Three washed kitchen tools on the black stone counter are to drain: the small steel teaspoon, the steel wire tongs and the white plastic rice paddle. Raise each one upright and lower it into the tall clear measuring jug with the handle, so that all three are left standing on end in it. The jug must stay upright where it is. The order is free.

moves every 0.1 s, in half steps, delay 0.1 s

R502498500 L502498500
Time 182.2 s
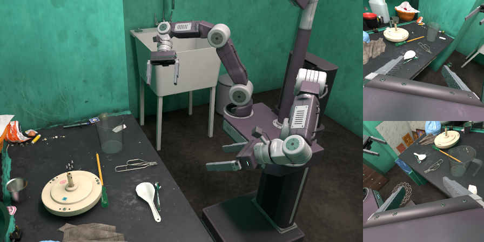C532 R484661575497563423402514516110e547615608 L534671462425549544553505585110e607613486

R502494500 L502494500
R502482500e500484500 L502482500e500484500
R502466500e500466500 L502466500e500466500
R502452500e500456500 L502452500e500454500
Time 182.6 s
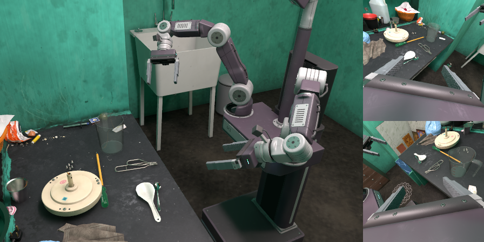C532 R484659575497563423402514516110e547614608 L534669462425549544553505585110e607612486

R502446500e500456500 L502446500e502454502
R500448500e500458500 L502448502e502456502
R500454500e500458500 L500456502e500458500
R502458500e500458500 L500458500e500458500
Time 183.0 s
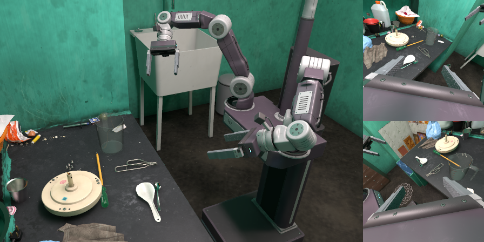C532 R484648575497563423402514516110e547605608 L535658462425549544553505585110e607603486

R502458500e500458500 L502458500e500458500
R502458502e500458500 L502458500e500458500
R502458502e500458500 L502458500e500458500
R502466500e500458500 L502466500e498460496
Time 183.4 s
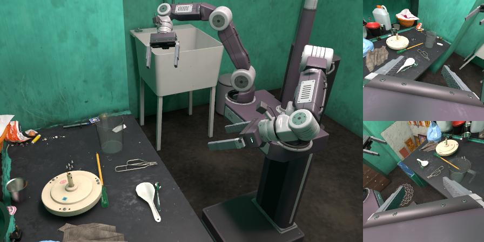C532 R484640575497563423402514516110e547596608 L534649462425549544553505585110e607594486

R502482500e500470500 L502482500e498470496
hold
hold
hold
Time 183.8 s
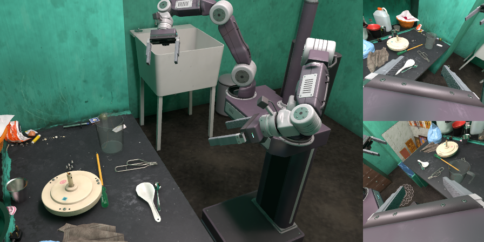C532 R484637575497563423402514516110e547590608 L535646462425549544553505585110e607588486

hold
R502486516500510502500 L482514500499504492460
R502472534499520506500 L462534499498508484460
R498464550499526508500 L446554495498510480460
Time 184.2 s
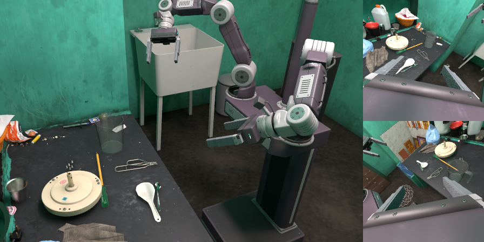C532 R484635578492563423403513520110e548590608 L532649462428552546555503584108e606589485

R495462558499530510500 L443566489497508477460
R492460566499532512500 L439576485497506477478
R492460569501534512500 L442580481496502479500
R490462569501532510500 L444582477496500481500
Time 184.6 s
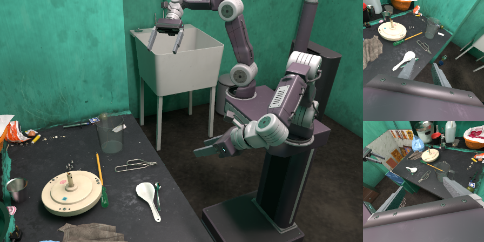C532 R483627590471561426409506541110e557586609 L520663459440563549560495580048e595596477

R488466565501530510500 L447582475494498483500
R490472553499524510500 L447584473494498485500
R491480541499520508500 L447584471492496487500
R495488522500512504500 L448584467491496489500
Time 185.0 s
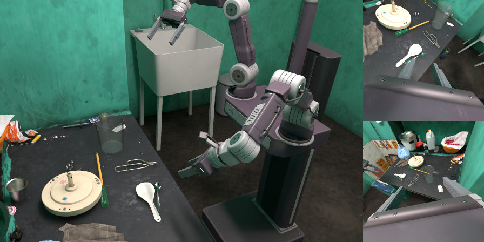C532 R481621603453558434419501558110e563585609 L508680454448572547559490580048e583608469

R499494508 L448582465489496493500
L446578463488494497500
L446572461486494500500
L450560462486494502500
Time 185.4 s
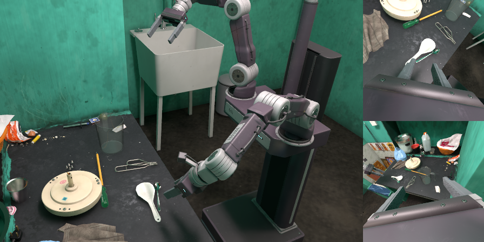C532 R480620604450558435421500561110e564584609 L497697447451577541556492582048e573624464

L458546467487496505500
L474524479491496505500
L491508491496498503500
hold
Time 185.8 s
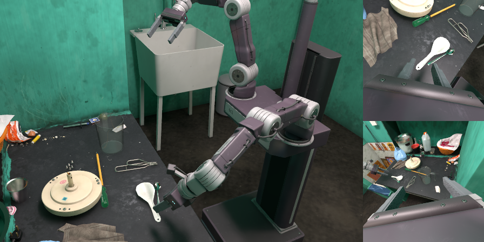C532 R480620604450558435421500561110e564584609 L490706442449579534555499584048e568637463

hold
hold
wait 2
L504496500
hold
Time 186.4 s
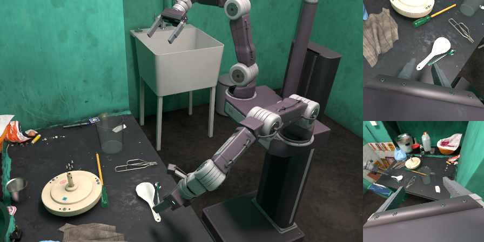C532 R480620604450558435421500561110e564584609 L489706442448579534555500584048e568637463

hold
hold
L493522509
L484544516502502498500
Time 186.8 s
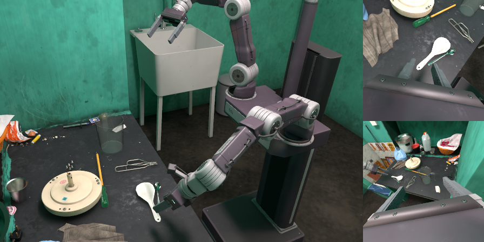C532 R480620604450558435421500561110e564584609 L490705442448579534555500584048e568637463

L478556517
R502498500 L480556512
L487548505498500502500
L496536503
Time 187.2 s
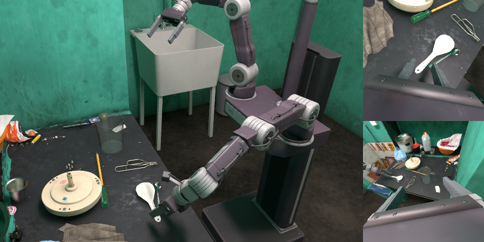C532 R480620604450558435421500561110e564584609 L486716445450579535555498583048e565648463

L510518513502500498500
L525506527509500495500
L532496534509502495500
L536494537506502499500
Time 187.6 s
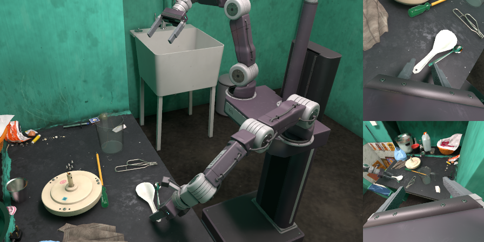C532 R480620604450558435421500561110e564584609 L486721446450579536556497583048e565648464

L538494535502500502500
L539496529496500503500
L536502520492500503500
L531506514492500503500
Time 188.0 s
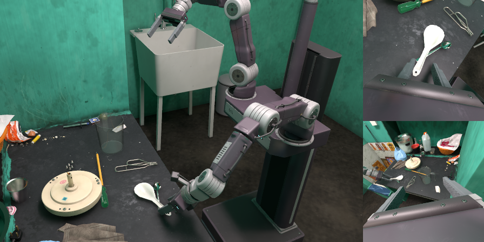C532 R480620604450558435421500561110e564584609 L494721454450578537556496583048e567633465

L519506506
L508502503498500500500
hold
hold
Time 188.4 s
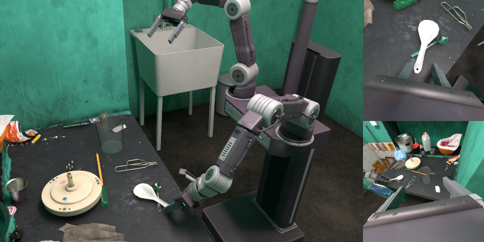C532 R480620604450558435421500561110e564584609 L498722456449579534556500583048e569628466

hold
L502498500500500500460
L502498500500500500460
L502498500500500500460
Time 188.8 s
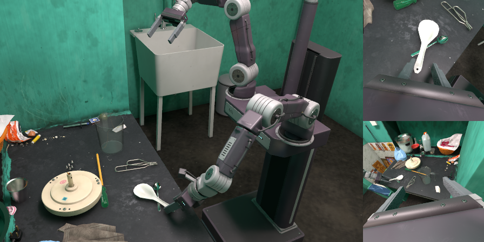C532 R480620604450558435421500561110e564584609 L498722456449579534556500583048e569628466

L502498500500500500478
L502496502
L506474513498504500500
L511450526496510498500
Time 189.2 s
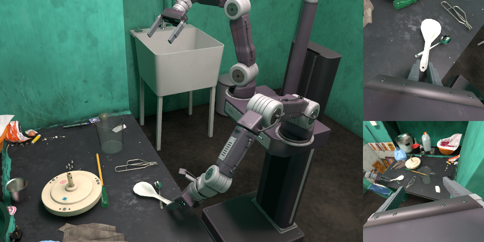C532 R480620604450558435421500561110e564584609 L498722456449579534556500583020e569628466

L517432544491520495500
L521430559487528492500
L519432563483532494500
L515438558480532496500
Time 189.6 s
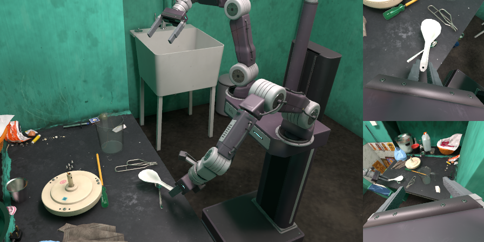C532 R480620604450558435421500561110e564584609 L501710464456583535566504575020e571616473

L512444552478532499500
L506448547478534501500
L501450542477534503500
L495450538477532503500
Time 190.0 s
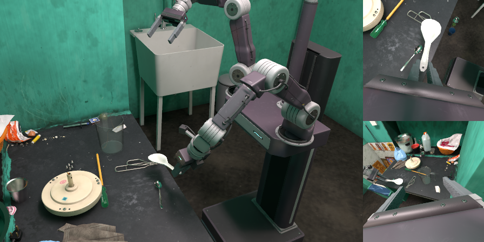C532 R480620604450558435421500561110e564584609 L503698475464588530581514557020e573605484

L490450535477530505500
L486450533477530507500
L480450530476530511500
L476448529476528511500
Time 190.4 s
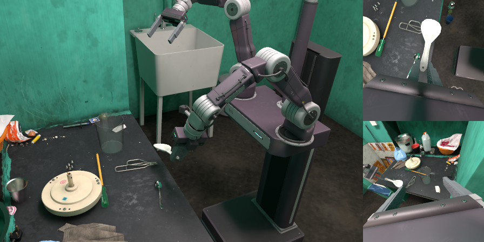C532 R480620604450558435421500561110e564584609 L501688483467592522591525534020e576599492

L472446529476528513500
L470448529476528513500
L466450530476528513500
L464450530476528513500
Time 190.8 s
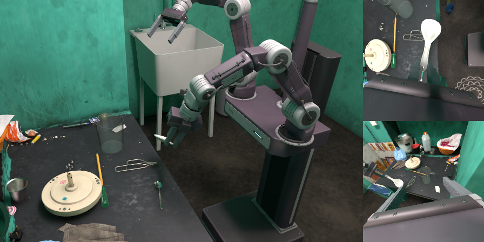C532 R480620605450558435421500561110e564584609 L495677489463592513593536509020e578595499

L462450532476526513500
L462450532476526515500
L462452534476526515500
L459454535474528515500
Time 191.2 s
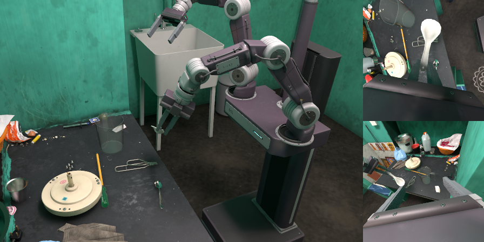C532 R480620605450558435421500561110e564584609 L487667496456590505588544484020e578594505

L457456535474526515500
L457458537474526515500
L457460539474526515500
L457462539474526515500
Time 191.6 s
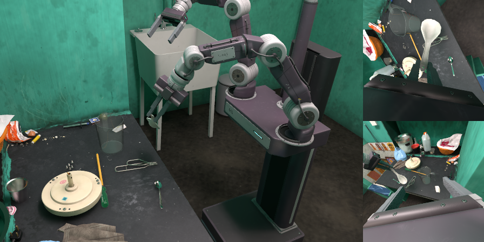C532 R480620605450558435421500561110e564584609 L478658503447585497578547459020e577595510

L459464539474524513500
L459466541472524513500
L456468543472524515500
L456470545472524515500
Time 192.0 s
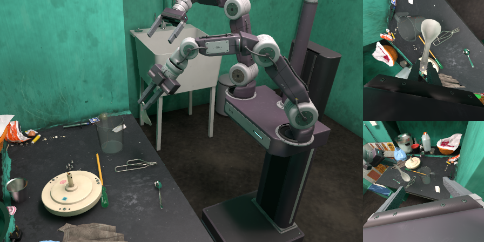C532 R480620605450558435421500561110e564584609 L468651512439579491564543437020e574597515

L458474545472524515500
L458476547472524515500
L458480547470522514500
L460482549470522514500
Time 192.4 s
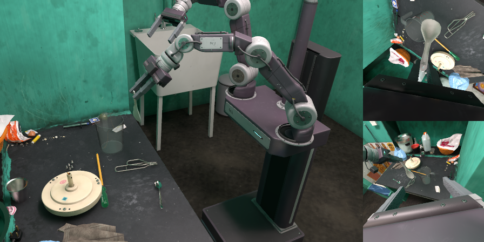C532 R480620605450558435421500561110e564584609 L460646521431571488550535421020e570601520

L459484551470522514500
L459486551470520514500
L462488550470520514500
L464490550472518515500
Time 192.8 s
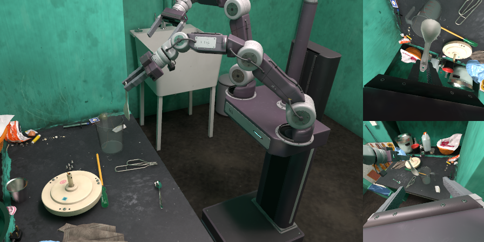C532 R480620605450558435421500561110e564584609 L450643533421560484532518407020e565607527

L468492545474516515500
L473494537478514513500
L485496522
hold
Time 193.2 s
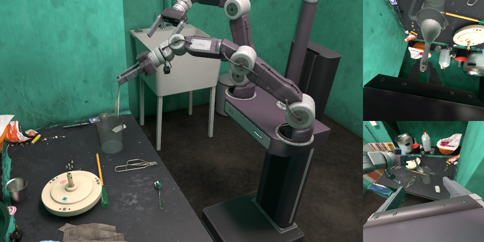C532 R480620605450558435421500561110e564584609 L443642541415550483521503402020e561614532

L504498500500500500500
L504496498
hold
hold
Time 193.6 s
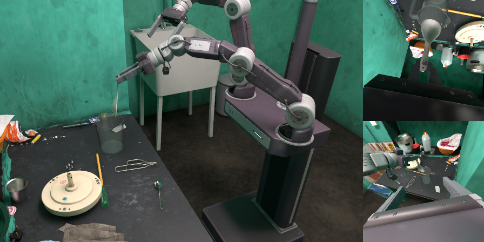C532 R480620605450558435421500561110e564584609 L442642543414548484519500402020e560615533

L502528496
L501560494
L500582496
L502592498
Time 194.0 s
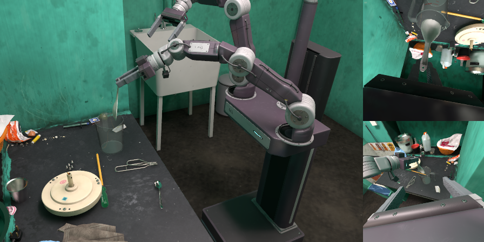C532 R480620605450557435421500561110e564584609 L442648543414548483519500402020e561615533

L502596500
L502596500500502498500
L502586498
L504576498
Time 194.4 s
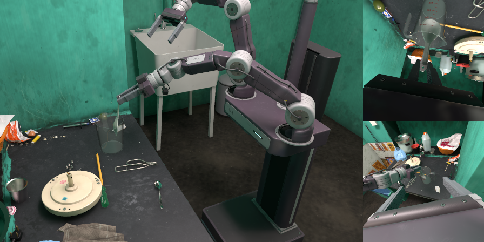C532 R480620605450558435421500561110e564584609 L441667543414548484519500402020e558619533

L504558498502500500500
L504542500
L502520500
hold
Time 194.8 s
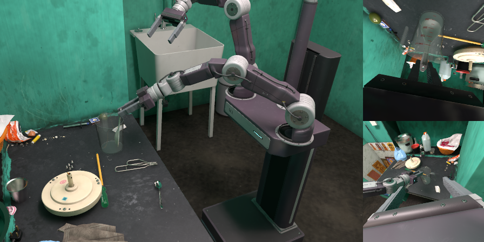C532 R480620605450558435421500561110e564584609 L441680543414548484518501402020e556624534

L504498498
hold
hold
R504498498500500500460 L502498498500500500510
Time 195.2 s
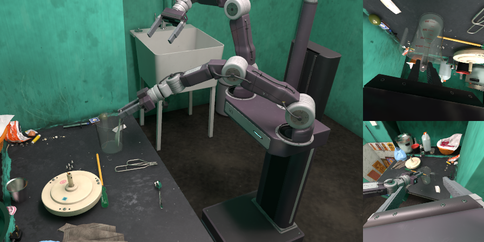C532 R480620605450558435421500561110e564584609 L441682543414548485518501402020e556624534

R504498498500500500460 L502498498500500500509
R502498498500500500460
R502498498500500500460
R502498498500500500478
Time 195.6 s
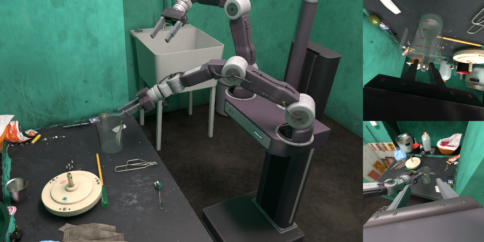C532 R480620605450558435421500561070e564584609 L441682543414548485518501402029e556624534

hold
hold
hold
R500502486500498502500 L512486501
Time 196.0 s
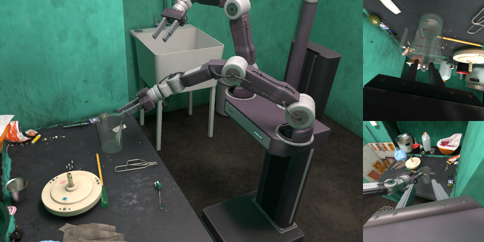C532 R480620605450558435421500561048e564584609 L441682543414548485518501402029e556624534

R495512459502496504500 L530464504
R496522431502492502500 L547450492500498498500
R505532412500488498500 L560448467498494496500
R514540403499484494500 L564456437497492494500
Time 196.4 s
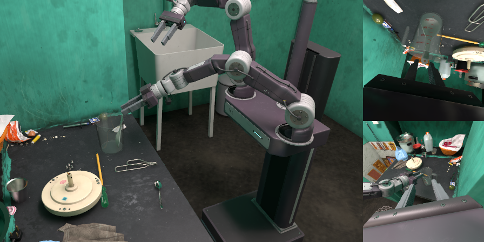C532 R478623597451557434419499559048e565584606 L446676543414549484518501402029e560617534

R520546400497482492500 L561468415497488492500
R524550400497480492500 L558476402497486492500
R528554403497480490500 L555480398499484492500
R532554405499480488500 L555476396499482494500
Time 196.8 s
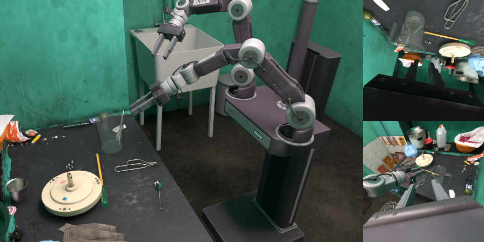C532 R481631579461558429413503550048e565583603 L457669530417552479524498403029e568604527

R535556408499478488500 L553474396498482496500
R537560410499476488500 L553470398498480498500
R537562410501478488500 L551468397500480500500
R537564412503478488500 L551466397500480500500
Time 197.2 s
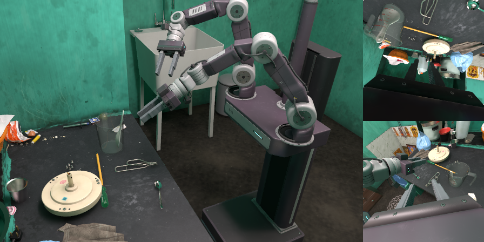C532 R488645558480561423407512534048e562584600 L468663507422554468536497407029e576595520

R536566416505476489500 L551464397500480502500
R534568418505476489500 L551462397500478504500
R530570419505478491500 L551462399499478506500
R524574420507480493500 L550462403499478506500
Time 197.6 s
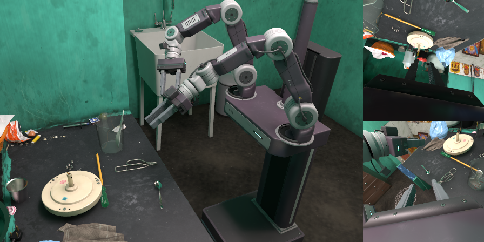C532 R494659540498564423404519519048e553587596 L478656487426553458549498413029e585590514

R518576422507480495500 L548462407499478506500
R512574421506480497500 L542464417499480506500
R503574422506482501500 L536470432497484506500
R495574423505484505500 L526478455498488504500
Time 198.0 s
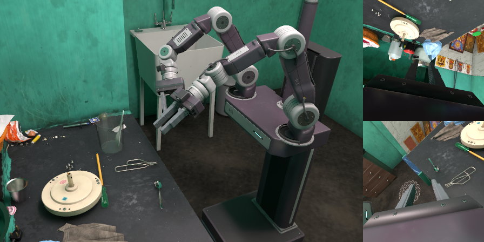C532 R498674523512568428403523505048e541593587 L487649468431550448561500420029e592587510

R487574422503486508500 L515488480
R479570421503486510500
R473568420501488512500 L502498500
R467562419498490516500
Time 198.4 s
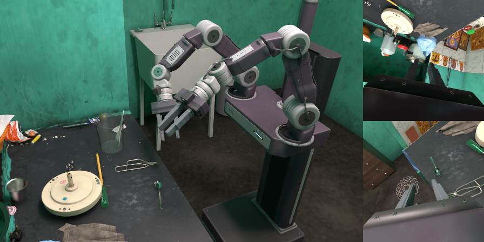C532 R496688509517571431402519496048e531605575 L491646462433548444564501424029e594586509

R464556419496492518500
R461548423494494519500
R459542426494496519500
R466528446494498517500
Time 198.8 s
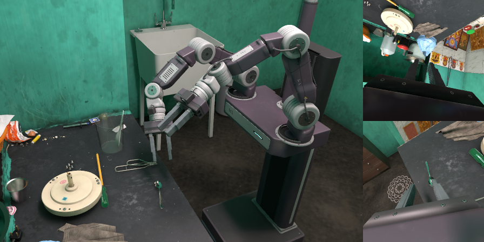C532 R488702490515572432401508487048e524619565 L491646462433548444565501424029e594586509

R483512472
hold
hold
hold
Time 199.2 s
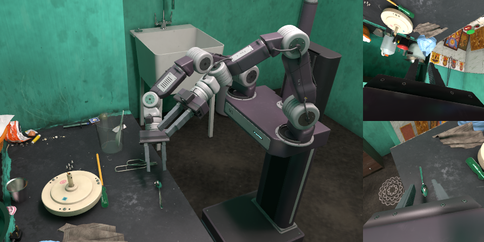C532 R484706483510571430401500486048e523626561 L491646462433548444565501424029e594586509

hold
hold
R507522493500498500500
R512544483
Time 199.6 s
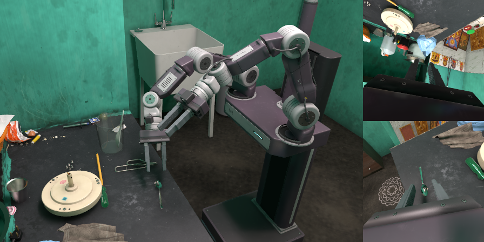C532 R484706483510571430401500486048e523626561 L491646462433548444565501424029e594586509

R512558481500498500500
R508556485
R507548493
R504534497
